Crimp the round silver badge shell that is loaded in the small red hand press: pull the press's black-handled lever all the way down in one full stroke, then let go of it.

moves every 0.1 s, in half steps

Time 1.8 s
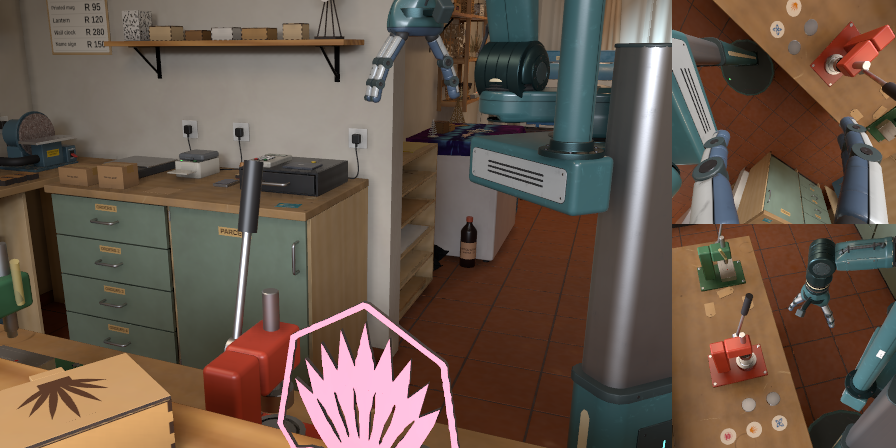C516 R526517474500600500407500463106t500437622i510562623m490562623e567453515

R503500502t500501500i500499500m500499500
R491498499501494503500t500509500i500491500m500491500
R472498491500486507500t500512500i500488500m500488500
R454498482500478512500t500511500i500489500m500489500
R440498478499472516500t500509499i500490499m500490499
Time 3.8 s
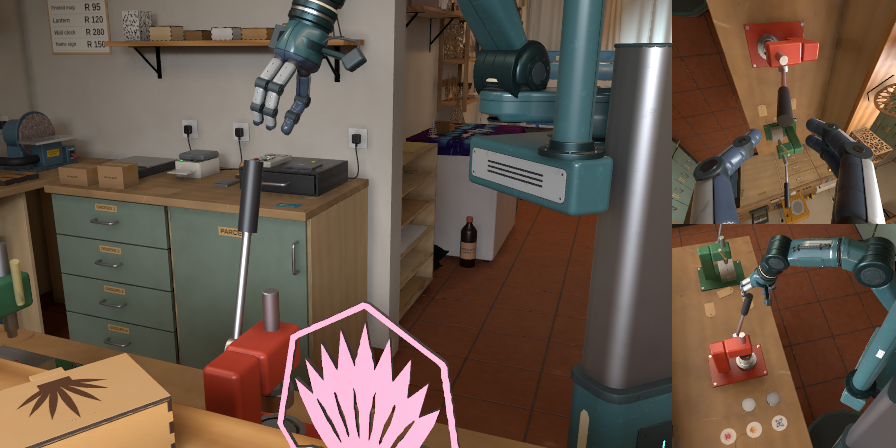C516 R481525457466593487462473411044t500470622i510529623m490529623e546464500

hold
hold
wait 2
R504498505
hold
R505498503
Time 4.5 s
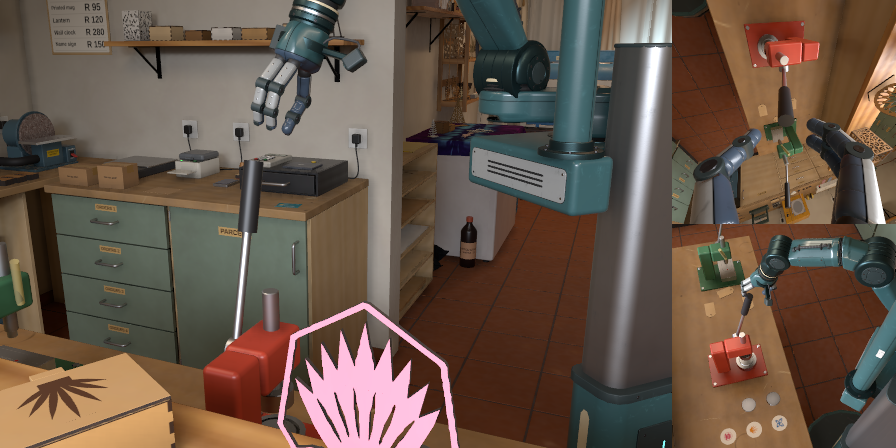C516 R481525457466593486462473412045t500469622i510529623m490529623e546464501

hold
hold
R491524499
R480552494
R474568493
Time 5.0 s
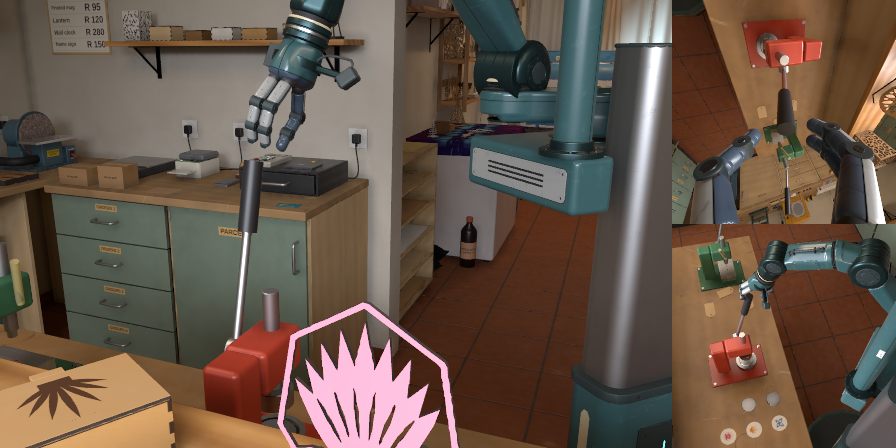C516 R478532456466593487462473411045t500469622i510529623m490529623e544466499

R474568493
R486544496e478518476
R497514501e493498478
Re499490480
Re500490478
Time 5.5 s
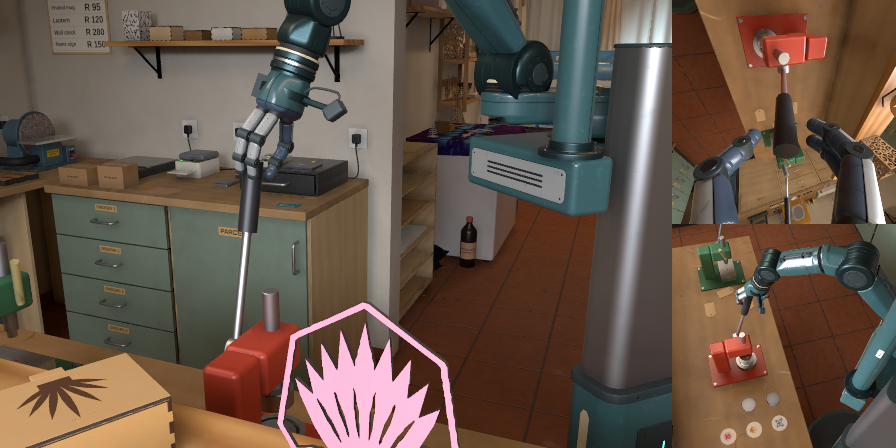C516 R475540455466593486462473412045t500469622i510529623m490529623e540468494

Re501492477
Re502496475
Re504498476
Re504500476
Re504500476
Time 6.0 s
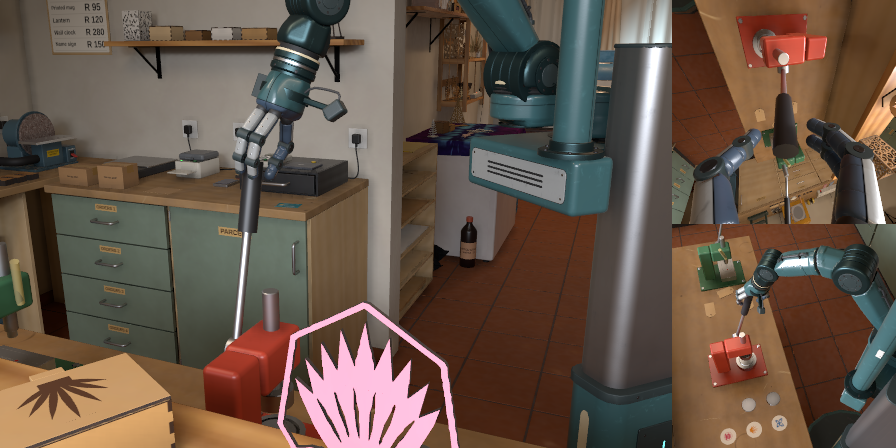C516 R475540455466593486462473412045t500469622i510529623m490529623e542466489

Rt500501500i500499500m500499500
R499512502t500505500i500495500m500495500e493510481
R490530501e481522481
R489536498t500505500i500495500m500495500e475524486
R491528499t500505500i500495500m500495500
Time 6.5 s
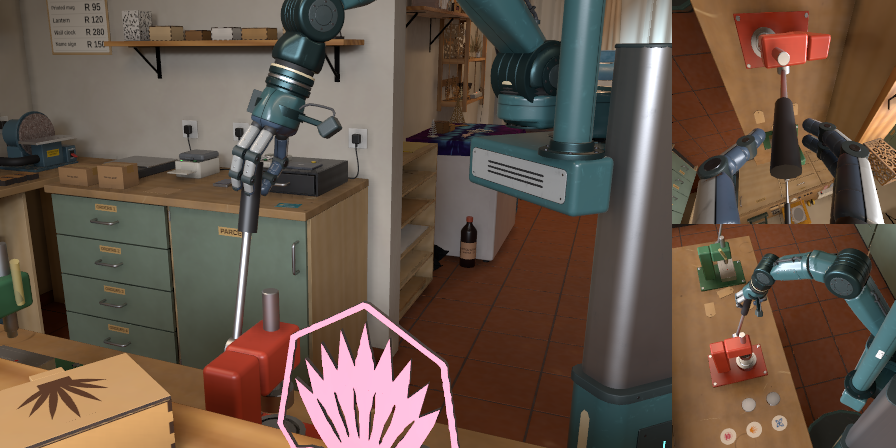C516 R473545454466593487462473412037t500474622i510525623m490525623e541468485

R497516501t500505500i500495500m500495500
Rt500505500i500495500m500495500
Rt500505500i500495500m500495500
R502498504t500505500i500495500m500495500
R504502512496500502500t500505500i500495500m500495500
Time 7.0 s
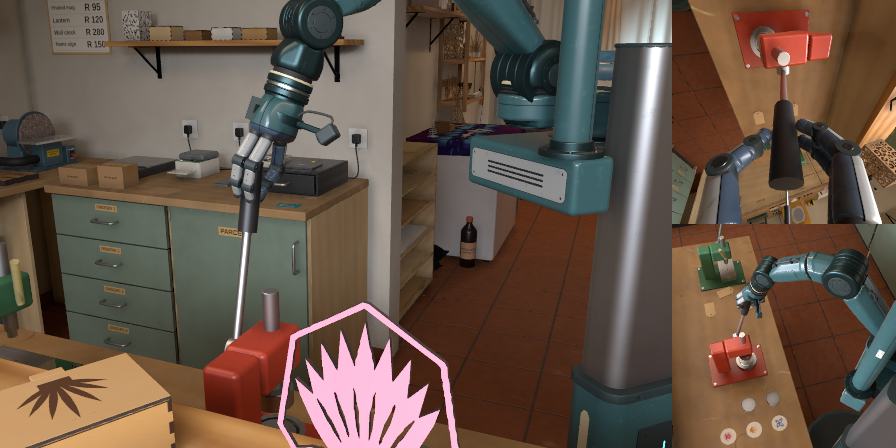C516 R472547454466593486462473412022t500481622i510518623m490518623e539469484

R509506523490500505500t500503500i500495500m500495500
R517512537481500507500t500501500i500499500m500499500
R521518545475500510500t500514494i500489496m500488496
R521520549472500510500t500525487i500481492m500479491
R517518544477500509500t500531480i500475487m500472486
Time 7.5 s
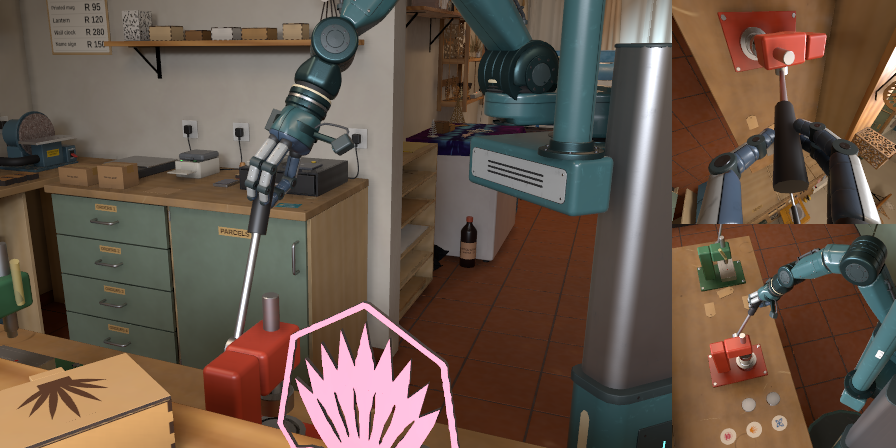C516 R476551461459586471465455418018t500485621i510516623m490518623e541465497

R513516539483500508500t500529482
R511514534484500506500t500529482i500475488m500472486
R509514534484500506500
R511516534484500506500
R513518535483500508500
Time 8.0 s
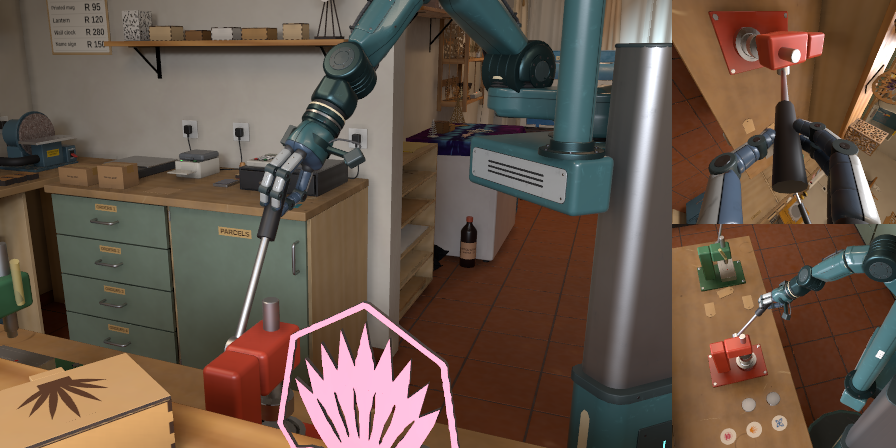C516 R479556469453578458468441426016t500486621i510515622m490517623e543473515

R513522535480500509500
R513524535480500509500e537568546
R514528538477500509500
R515536539474500511500
R518544543470502514500
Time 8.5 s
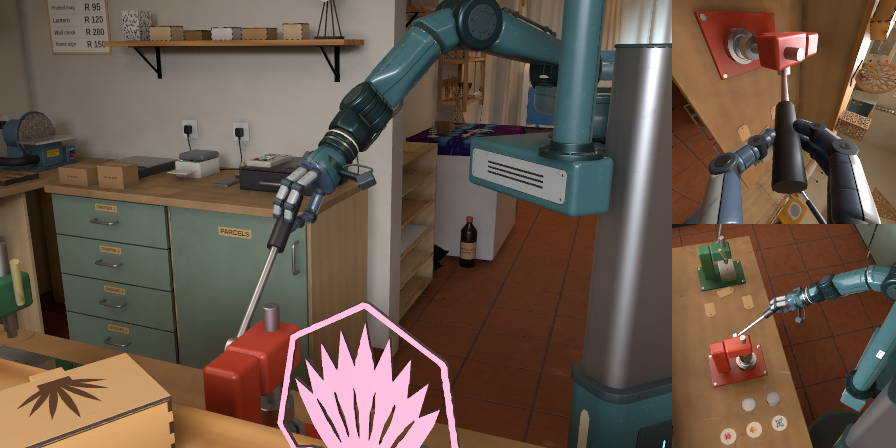C516 R483564477447563443474424440016t500486621i510515623m490517623e555492528

R518552545466500516500
R518558543463500517500
R515564539463500517500
R515566536463500517500
R511566531464500515500
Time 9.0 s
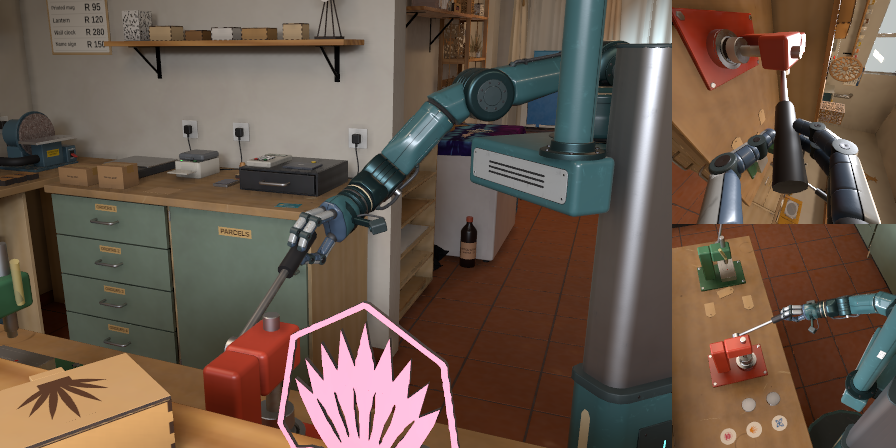C516 R486580485440533427486406469016t500486621i510515622m490517623e564522536

R510564525467500514500e499608528
R509558520470502514500e493594522
R506552516475502512500e489582517
R506540513480502509500e494566513
R505528510485500505500
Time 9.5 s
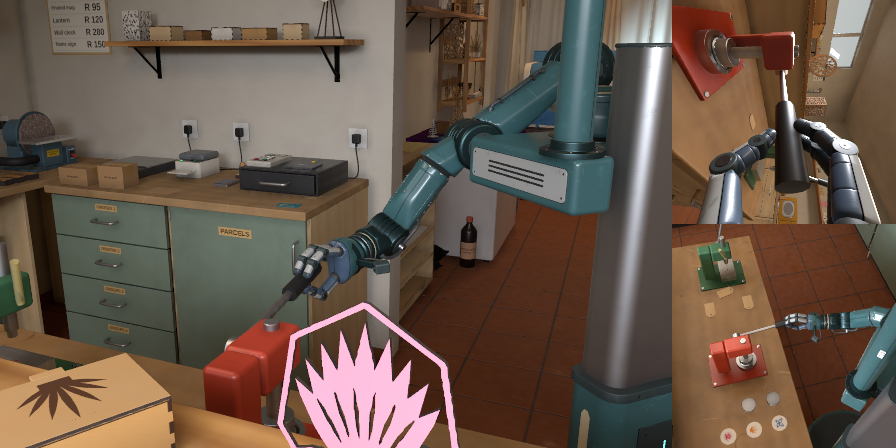C516 R487592488438508422497400492016t500487620i510517623m490519623e563545541

R503520509493500503500t500527484i500474487m500471486
Rt500525485i500471486m500468484
Rt500525483i500472487m500469486
hold
R503508509503502495500
R501484506515502491500
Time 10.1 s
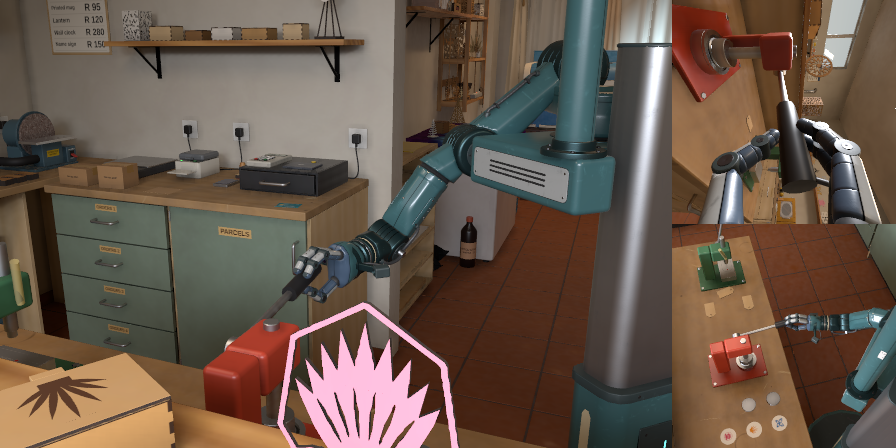C516 R487592488438506422498400493016t500489620i510519623m490521624e562548541

R500456500528502487500
R496434495533500486500e508390481
R495430490534500484500t500527482i500474488m500472487e489376476
R493432486534500484500
R490434482534500484500
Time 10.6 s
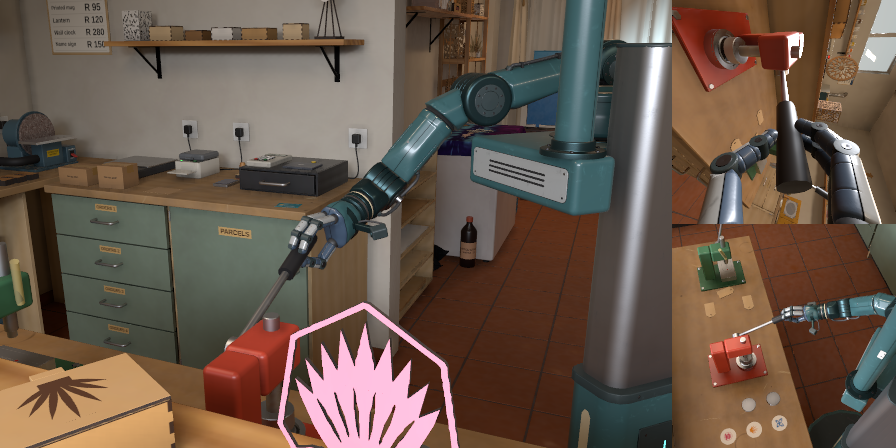C516 R486578485441535428486407466016t500488620i510517623m490519623e563522536

R491436477536500485500
R489436474536502485500
R486440470536502485500
R485444469534500484500
R485450469530500486500
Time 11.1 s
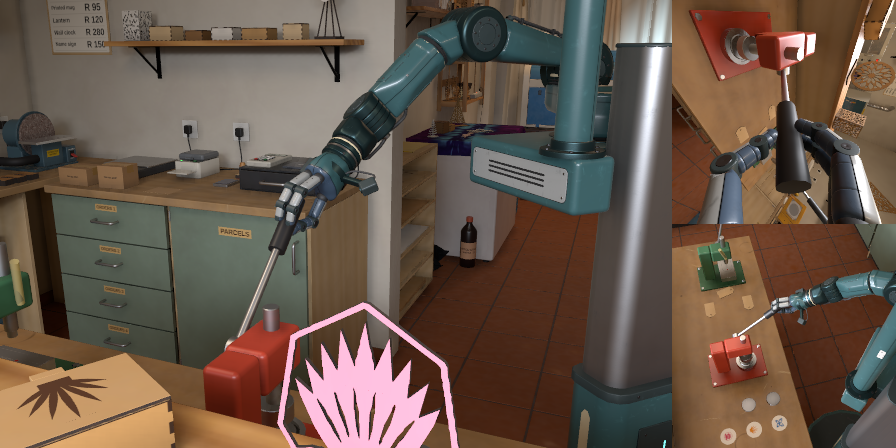C516 R482563477448564443474425440016t500488620i510517623m490519623e555494529

R485458471528502490500
R486464474525502490500t500519490i500483494m500481494
R488470478520502491500t500505498i500496499m500495499
R489476481517502492500t500499500i500501500m500501500
R489478483516502494500t500498500i500502500m500502500e468452443
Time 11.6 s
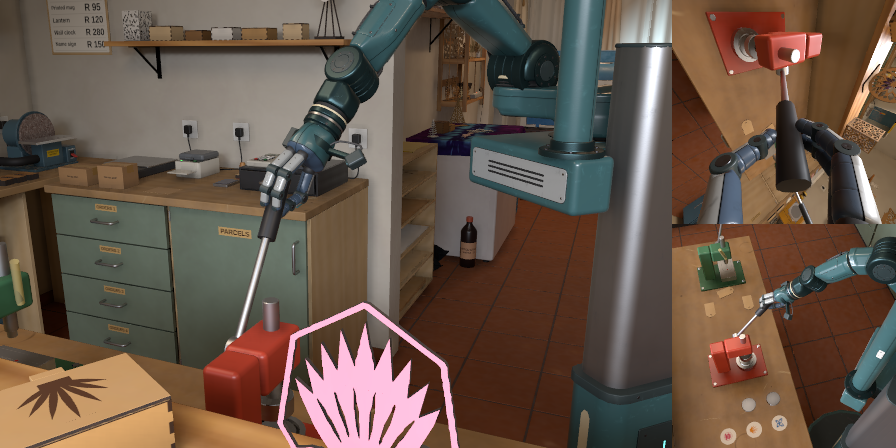C516 R479555469454578458468441426019t500486621i510518623m490520624e543473516

R490480482516500494500t500497500i500503500m500503500
R491484480516500494500t500494500i500504500m500505500
R493486474516500494500t500483501i500512499m500512499
R496486473517502492500t500476501i500523498m500519499
R495486475517502492500t500471501i500532497m500525499
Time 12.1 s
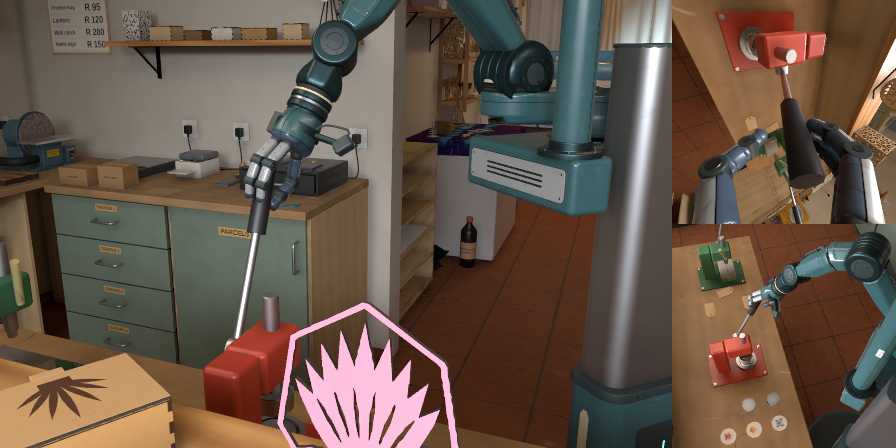C516 R476551463459585468465452419038t500476621i510529623m490528624e540465499

R491484470522500493500t500470500i500539494m500531498
R483480460528500490500t500474500i500521500m500529497
R487470465527502491500i500509501m500523496
R503452488i500499503m500508499
R522434510t500497500m500498502
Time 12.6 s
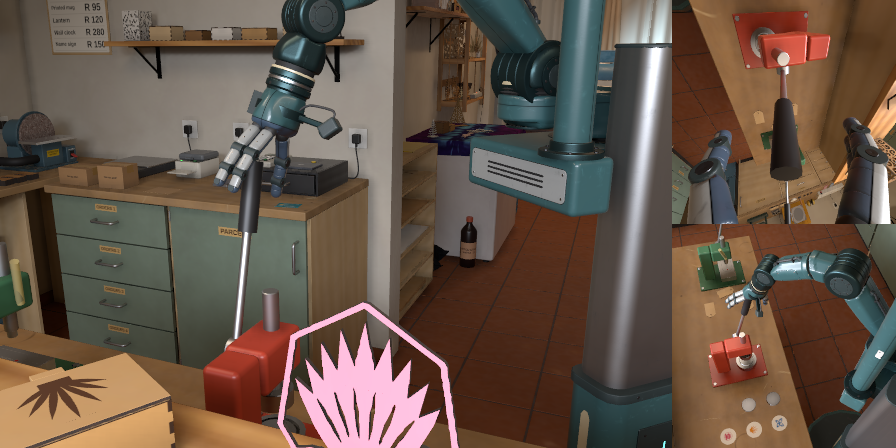C516 R473543454466593486462473412106t500438622i510564622m490569620e542467485

R536420526500500500500m500494503
R543414537
R548420555
R549436568
R544458572
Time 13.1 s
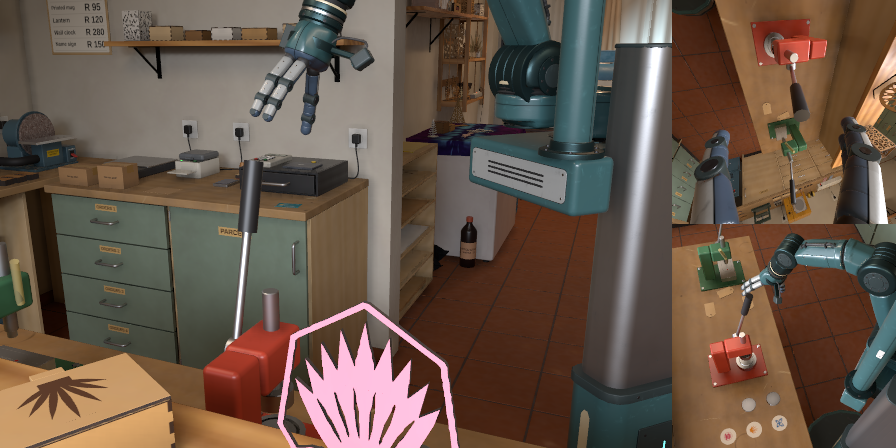C516 R483524463465593486462473412106t500436622i510563623m490563623e557456496

R531478558
R515492531
R505498510
hold
hold
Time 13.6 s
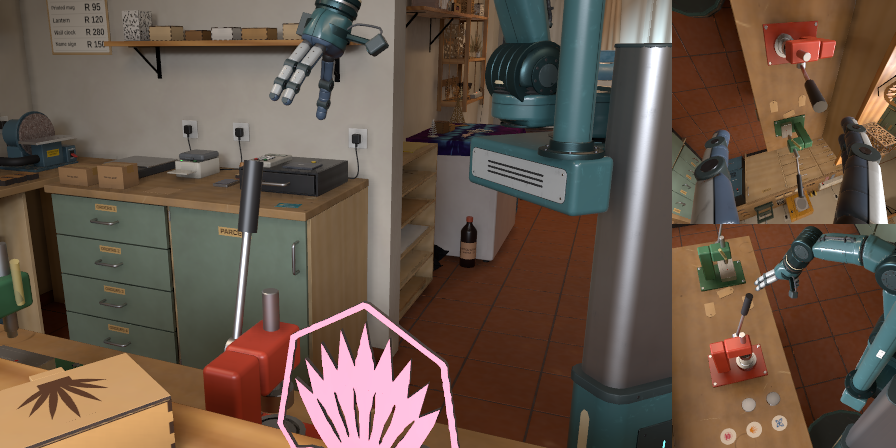C516 R488520472466593486462473412106t500436622i510563623m490563623e561455500

hold
hold
hold
hold
hold
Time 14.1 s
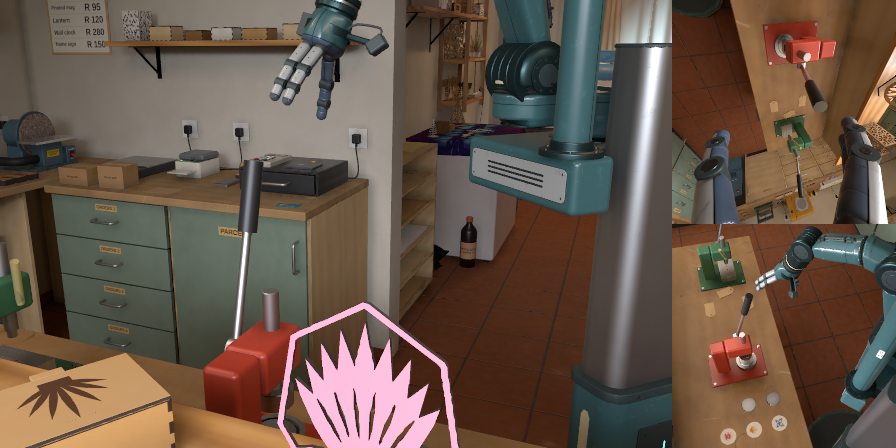C516 R488520473466593487462473412106t500436622i510563623m490563623e561455500

hold
hold
hold
hold
hold
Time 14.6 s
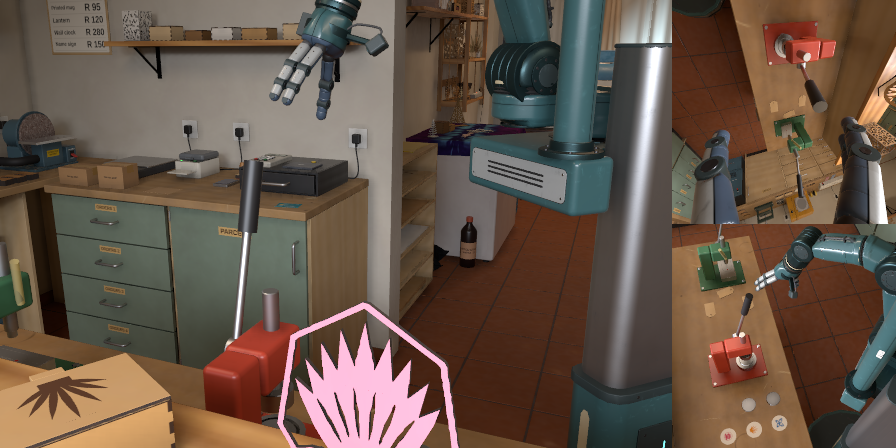C516 R488520472466593487462473412106t500436622i510563623m490563623e561455500

done
